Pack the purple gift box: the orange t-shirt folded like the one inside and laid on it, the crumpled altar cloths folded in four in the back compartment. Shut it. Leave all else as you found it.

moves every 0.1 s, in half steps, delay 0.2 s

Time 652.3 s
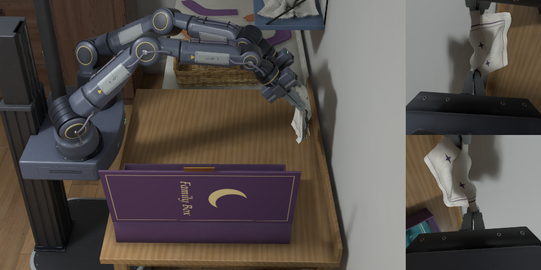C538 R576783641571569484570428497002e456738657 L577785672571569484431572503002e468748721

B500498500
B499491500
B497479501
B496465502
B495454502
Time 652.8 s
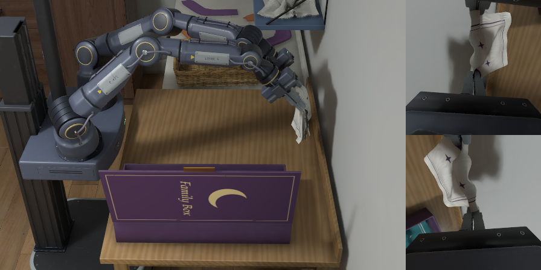C538 R576783639570569484570428497002e456738653 L577785671571569483431572503002e467748718

B494446502
L497500501 B493439502
B492436503
B492434503
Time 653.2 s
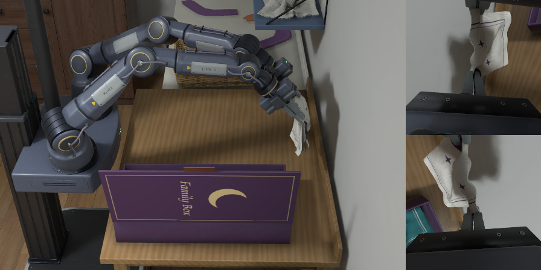C538 R573783620571569484570428497002e452738632 L574785651571569484431572502002e463748697

B493437503
B493441502
B494448502
B495457501
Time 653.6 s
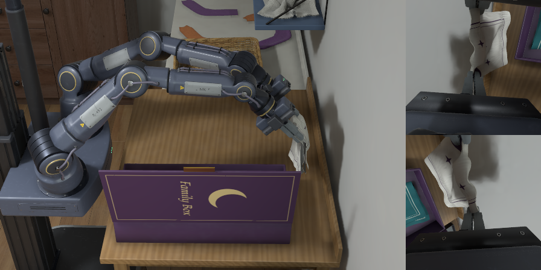C538 R569783594571569485570428498002e448738606 L569785626571569485431572502002e459748671

R498496505498500499500 B497468501
B498481501
hold
hold
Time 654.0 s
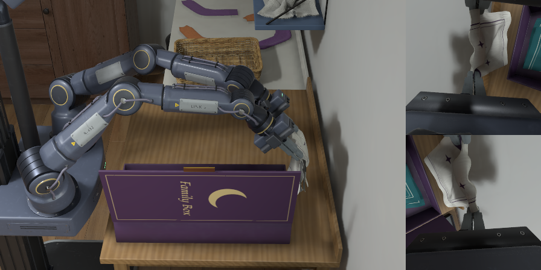C538 R567783578571569485569428498002e446738592 L567785610571569485431572502002e457748657

hold
hold
hold
hold
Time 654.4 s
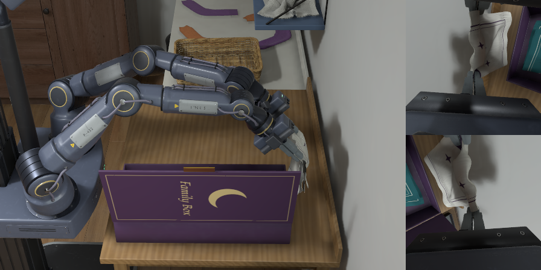C538 R567783579571569485569428498002e446738592 L567785610571569485431572501002e456748657

hold
hold
hold
hold
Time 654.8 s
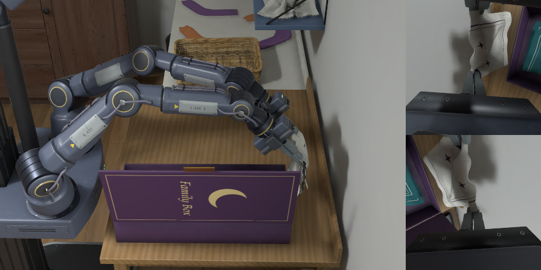C538 R567783578571569485569428498002e446738592 L567785610571569485431572501002e456748657

hold
hold
hold
hold
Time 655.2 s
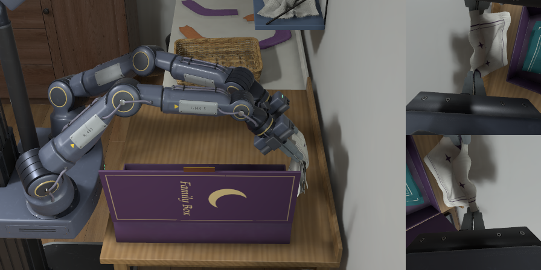C538 R567783578571569485569428498002e446738592 L567785610571569485431572501002e456748657

hold
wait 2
R503502499500500496500 L503502499500502496500
R508506497499502493500 L510506498499502493500
R512510497498504490500 L513510499498502490500
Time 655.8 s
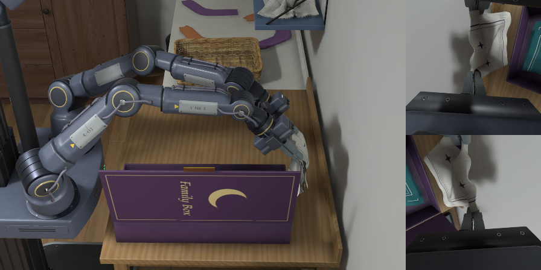C538 R567783578571569485569428498002e446738592 L567785610571568485431572502002e457748657

R512512499496504489500 L515512500498504490500
R512514499497504488500 L513514499497504488500
R510516498497504488500 L512516499497504488500
R507520499499502488500 L507518499498502490500
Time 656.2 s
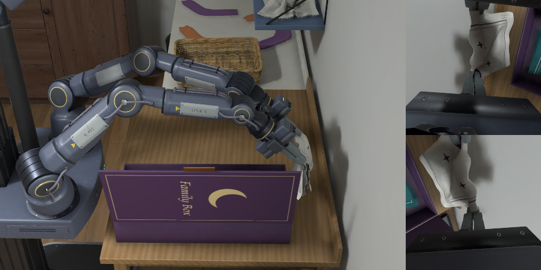C538 R570786578575563482564423498002e447740595 L571787609575563482436577502002e457749658

R504520502498502490500 L504522500499502493500
R500524500 L500524500
R500528500499500497500 L500528500499500497500
R501530498 L500530500499500497500
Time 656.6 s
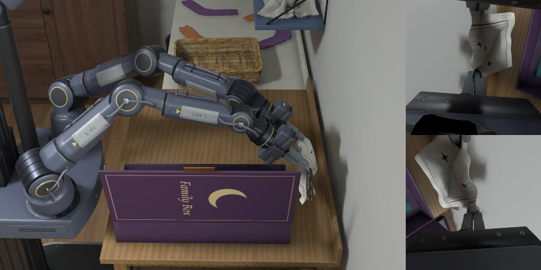C538 R571790577579557480558419498002e448742598 L573792609579558480441581502002e458750659

R500530500 L498532499
R496530500501500503500 L495530502502500501500
R493532501499500506500 L493532501502500505500
R488532501500500509500 L489530500500500509500
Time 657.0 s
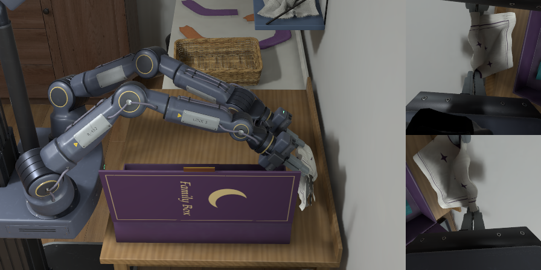C538 R572797577580557480558419498002e449744598 L573799609580557479442581502002e458751658

R484530502500500509500 L484530502500500511500
R480528500500500511500 L479530502500500511500
R478528501500500511500 L478528501500500511500
R476528500501500512500 L476526500500500511500
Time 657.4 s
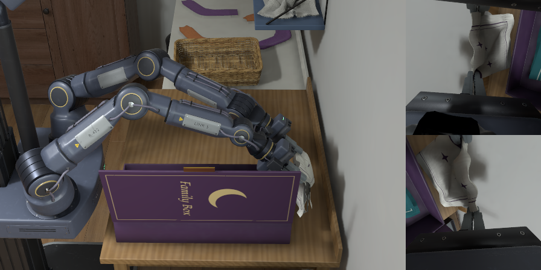C538 R570804577576562480563422498002e450745598 L571806609576562480437578503002e459753659

R476524500501500512500 L476526500500500511500
R476520500500500511500 L473522501500500511500
R471520501500500511500 L471520502501500512500
R471518502500500511500 L471518502501500512500
